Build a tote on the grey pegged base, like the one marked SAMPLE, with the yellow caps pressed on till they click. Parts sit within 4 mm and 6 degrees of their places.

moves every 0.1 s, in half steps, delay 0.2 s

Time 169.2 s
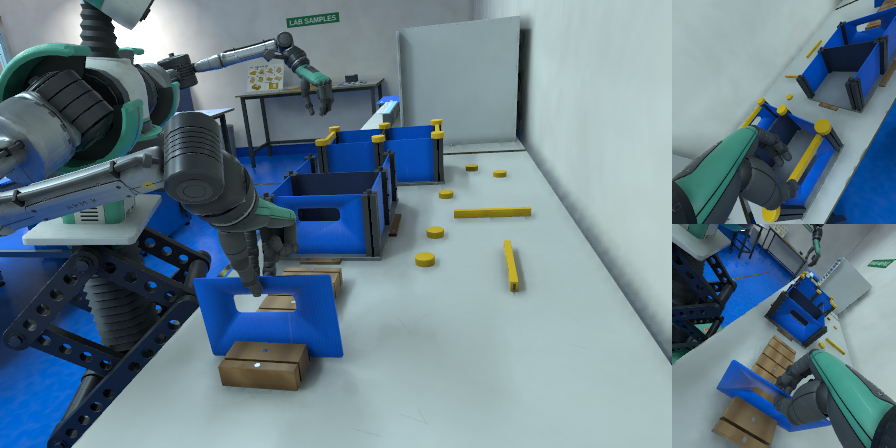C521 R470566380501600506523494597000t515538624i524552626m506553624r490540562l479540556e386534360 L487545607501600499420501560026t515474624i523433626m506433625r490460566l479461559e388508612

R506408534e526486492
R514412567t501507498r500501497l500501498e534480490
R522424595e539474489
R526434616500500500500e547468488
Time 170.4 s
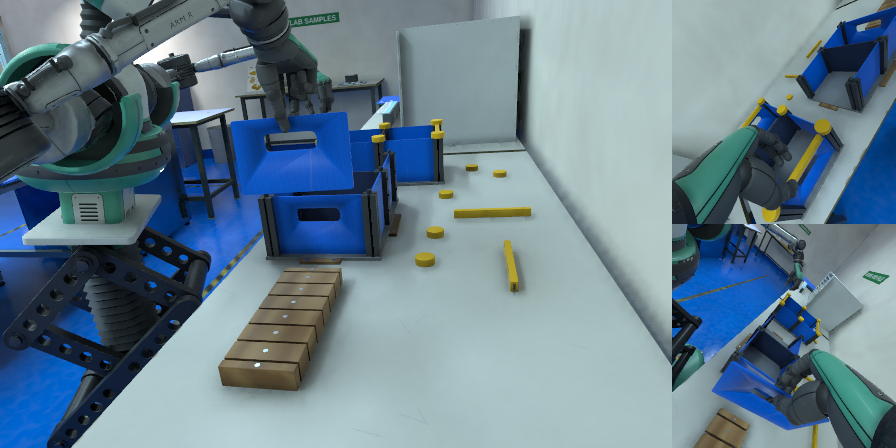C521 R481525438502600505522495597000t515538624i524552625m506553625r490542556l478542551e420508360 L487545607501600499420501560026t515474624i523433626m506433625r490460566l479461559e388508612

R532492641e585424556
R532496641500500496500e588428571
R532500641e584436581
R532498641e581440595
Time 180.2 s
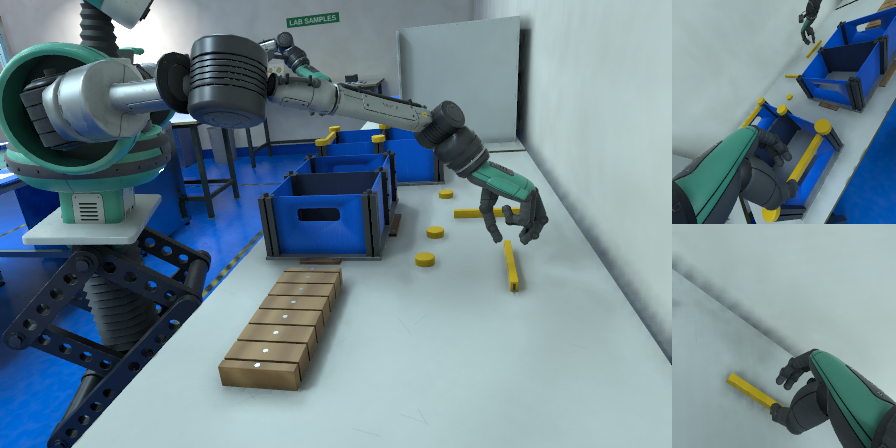C521 R567582429504600498596496473026t515527624i524567625m507568625r490540566l479539559e467509401 L487545607501600499420501560026t515474624i523433626m506433625r490460566l479461559e388508612

hold
R497508501t500502500i500498500m500497500
R497520501501500498500t500503500m500499500
R499536502t500501500m500499500
R500546500t500502500m500499500
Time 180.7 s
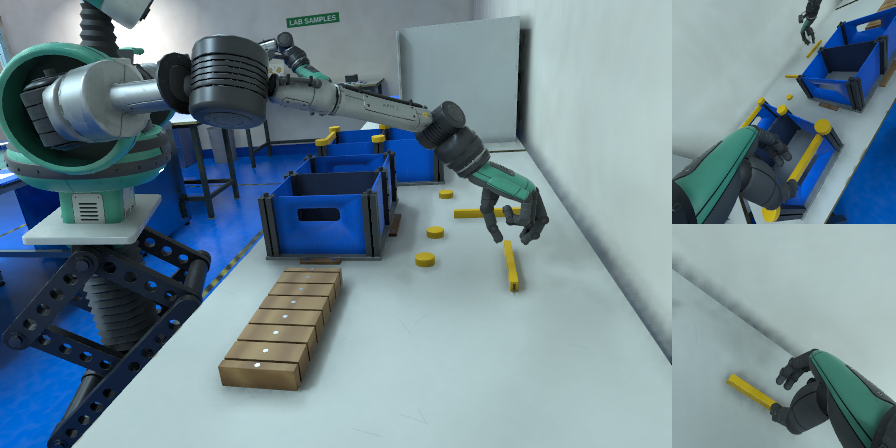C521 R567584429504600498596496473025t515527624i524566625m507566625r490540566l479539559e467510401 L487545607501600498420501560026t515474624i523433626m506433625r490460566l479461559e388508612

R500544500t500506499i499497499m500497499r500500498l500500498
R499536497t500501500i500499500m500499500r500501500l500499500
R500518500t500504499i499497499m500498499r500500499l500500499e501506505
R500506500t500497501i500501501m500501501r500500501l500500501e501498505
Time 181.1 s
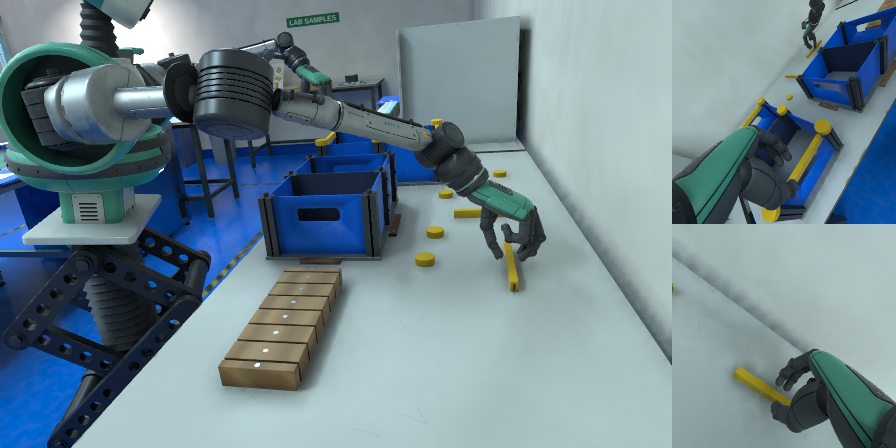C521 R567592429505600498596495473018t515531624i524564625m507564625r490540565l479539559e468515403 L487545607500600499420501560026t515474624i523433626m506433625r490460566l479461559e388508612

hold
Rr500500501
Rt500502500i500497500m500498500
Rt500505500i500494500m500495500
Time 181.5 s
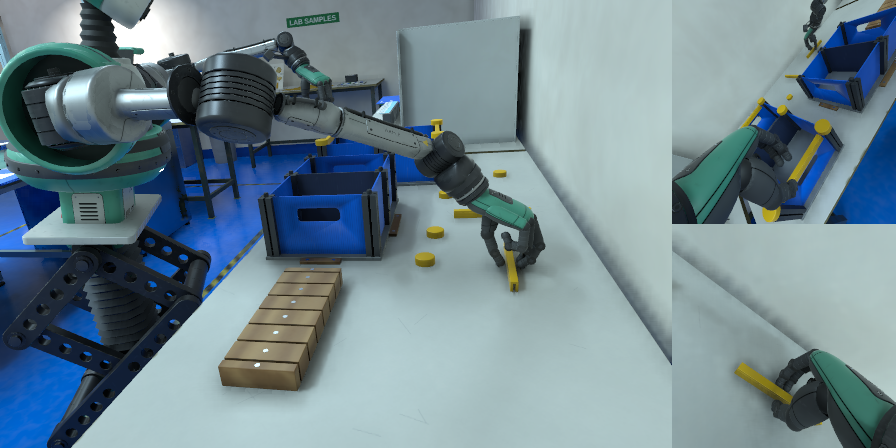C521 R567594429505600499596495473020t515530624i523565626m507565625r490540566l478539559e468515404 L487545607501600498420501560026t515474624i523433626m506433625r490460566l479461559e388508612

Ri500494500m500495500
Rt500504500i500494500m500495500
Rt500504500i500494500m500495500
Rt499500500i500499500m500495500
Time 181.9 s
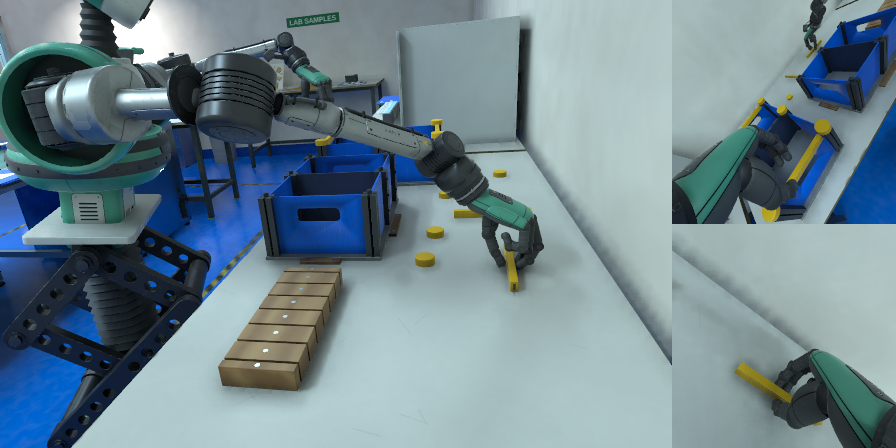C521 R567594429505600499596495473012t515534624i524559626m507560625r490540566l478539559e468515404 L487545607500600498420501560026t515474624i523433626m506433625r490460566l479461559e388508612

Rt500501499i500498499m500499499
Rt500507497i499495498m499498498r500500499
Rt501514496i499493498m499496498r500500497l501500498
Rt502517495i499492497m499494497
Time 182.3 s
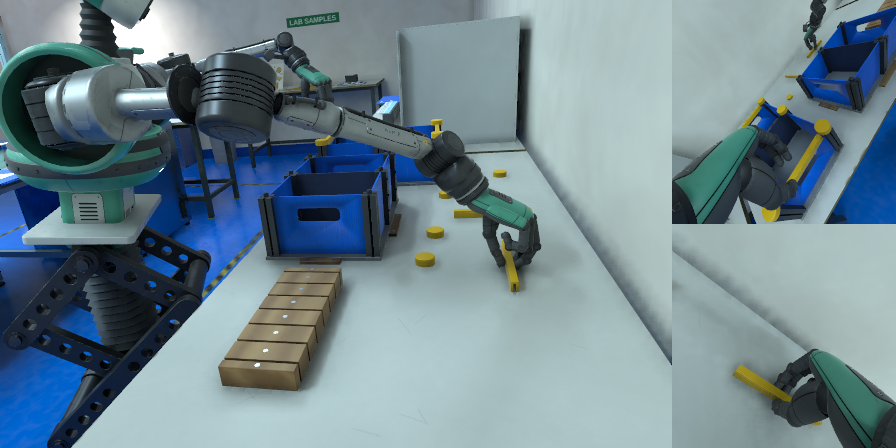C521 R567594429505600499596495473010t515533625i524557626m507558626r490540566l478539559e468515404 L487545607501600498420501560026t515474624i523433626m506433625r490460566l479461559e388508612

R499496502m500493497r500500497l501501497
R497482505500498500500t502514496i498492497r500500497l501500497
R492464514500494500500t502514495
R479442534500484500500r500500497l500500498
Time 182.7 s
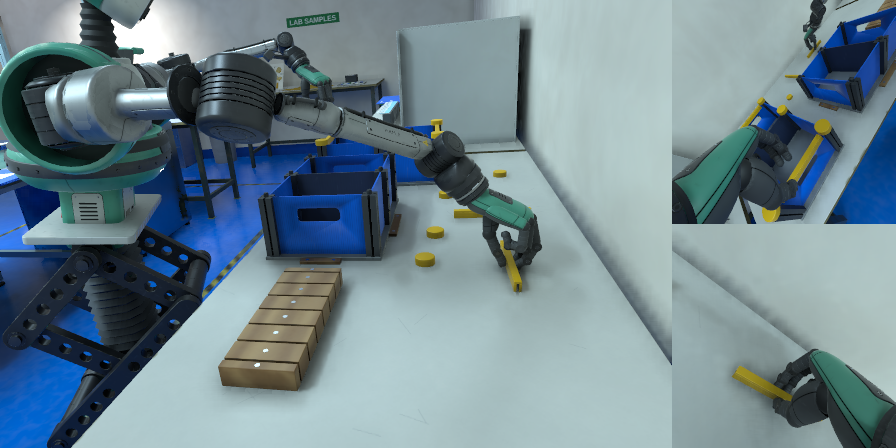C521 R567593429505600499596495474007t515535624i525556626m506558625r490540563l479540557e468514403 L487545607501600499420501560026t515474624i523433626m506433625r490460566l479461559e388508612

R465428558500474500500
R452422583500466500500r500501497l500500498e484448476
R444424597499460502500e486450485
R440426604499456502500r500501498l500501498e489456491
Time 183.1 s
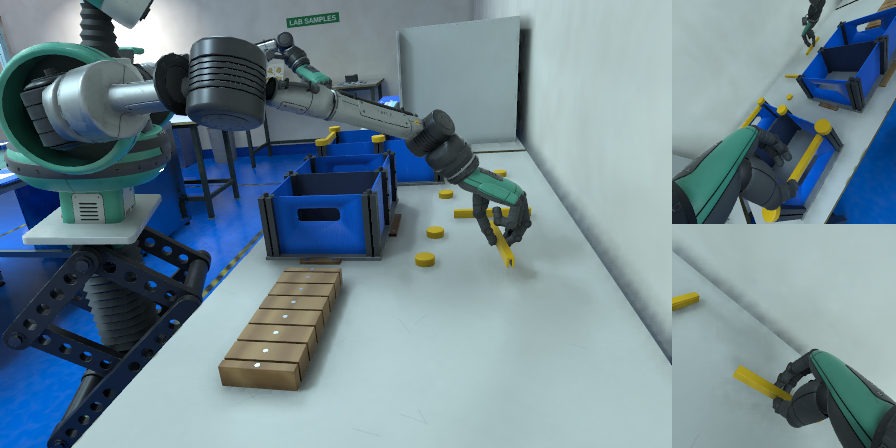C521 R562582437505600499599495486008t515535624i524557626m507558625r490540560l479540554e465506398 L487545607500600498420501560026t515474624i523433626m506433625r490460566l479461559e388508612

R439428606499454502500
R439428606499454502500
R439428606499454502500r500501499l500501499
R439434606498454499500e500470519
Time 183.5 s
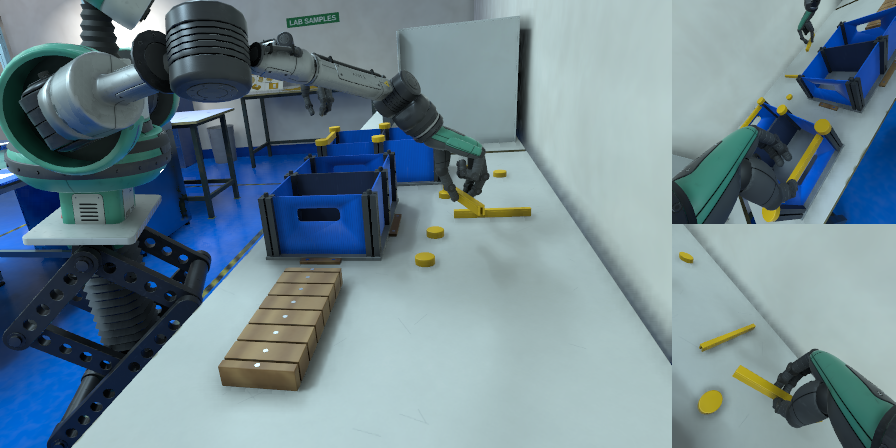C521 R550567458505600499598495517008t515535624i524557626m507558625r490541558l478540552e463498397 L487545607500600498420501560026t515474624i523433626m506433625r490460566l479461559e388508612

R437444609498454499500e503470525
R437460614500452500500r499501499l500501499
R435476617500450500500
R434490619500450500500
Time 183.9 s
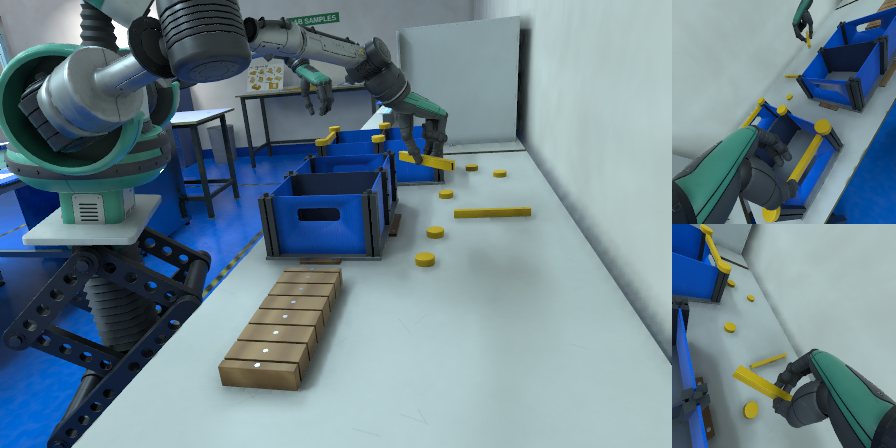C521 R537554480506600499588495547008t515535624i524557626m507558625r490542557l478541551e463493401 L487545607501600499420501560026t515474624i523433626m506433625r490460566l479461559e388508612

R432496618500450500500e521504550
R431500619500448500500e521504559
R431496619499448497500e519508562
R431500619499450497500e521520571
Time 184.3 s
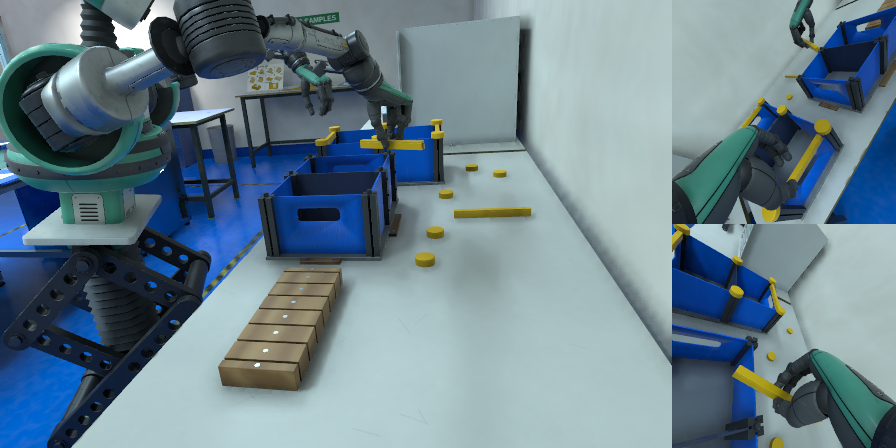C521 R523552504506600501566496575007t515535624i524557626m507558625r490543556l478542551e467494411 L487545607500600499420501560026t515474624i523433626m506433625r490460566l479461559e388508612

R435498617501450498500e518522576
R443512599500458500500e513526571
R456522577500468500500e508526556
R473528545501480498500
